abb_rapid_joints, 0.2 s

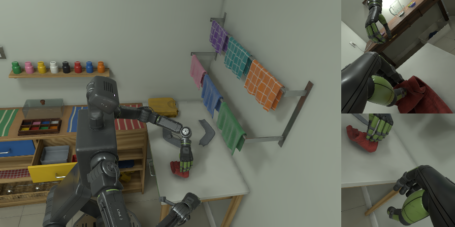R joints 51 80 -73 118 85 -23 -14, 429 -250 266, 19 18 -97, 68 68 26, 34, tips 15 22 124, 22 71 125, 4 71 125, -13 72 122, -28 74 109. L joints 58 26 -68 72 115 -66 -76, 473 5 233, -9 -33 -94, 21 92 -34, 2, tips 14 -34 125, 20 -52 126, 3 -49 126, -13 -47 122, -28 -49 110. Torso joints 427. Base. Camera 68 -898 1383, 25 76 -60, 97 -24 10
T_ROB_R: MoveAbsJ [51.1,80.1,-72.7,118.3,84.9,-23.2,-13.7], vmax, fine, tool0;
T_ROB_R: g_MoveTo 33.9;
T_ROB_R: Set_thumb [14.9,22.3,124.4];
T_ROB_R: Set_index [21.5,70.9,125.4];
T_ROB_R: Set_middle [3.9,71.5,125.3];
T_ROB_R: Set_ring [-12.6,72.2,121.5];
T_ROB_R: Set_little [-27.6,73.9,109.3];
T_ROB_L: MoveAbsJ [58.2,26.0,-67.8,72.3,115.3,-65.7,-75.6], vmax, fine, tool0;
T_ROB_L: g_MoveTo 1.9;
T_ROB_L: Set_thumb [14.4,-33.7,124.7];
T_ROB_L: Set_index [19.9,-52.2,126.1];
T_ROB_L: Set_middle [3.4,-49.2,126.4];
T_ROB_L: Set_ring [-12.9,-47.1,121.8];
T_ROB_L: Set_little [-27.6,-48.8,109.7];
Set_torso [426.7];
Set_base [0.0,0.0,0.0];

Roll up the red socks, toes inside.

T_ROB_R: MoveAbsJ [51.2,80.2,-72.6,118.3,85.0,-23.3,-13.8], vmax, fine, tool0;
T_ROB_R: g_MoveTo 34.2;
T_ROB_R: Set_thumb [15.0,22.4,124.4];
T_ROB_R: Set_index [21.5,70.5,125.4];
T_ROB_R: Set_middle [3.9,70.9,125.3];
T_ROB_R: Set_ring [-12.6,72.3,121.5];
T_ROB_R: Set_little [-27.5,73.5,109.3];
T_ROB_L: MoveAbsJ [55.4,27.9,-65.8,72.0,120.8,-64.2,-80.2], vmax, fine, tool0;
T_ROB_L: g_MoveTo 0.0;
T_ROB_L: Set_thumb [17.1,-58.3,115.6];
T_ROB_L: Set_index [19.8,-35.8,119.0];
T_ROB_L: Set_middle [4.2,-40.6,122.5];
T_ROB_L: Set_ring [-12.9,-47.8,121.8];
T_ROB_L: Set_little [-27.6,-49.2,109.6];
Set_base [0.1,0.0,0.0];
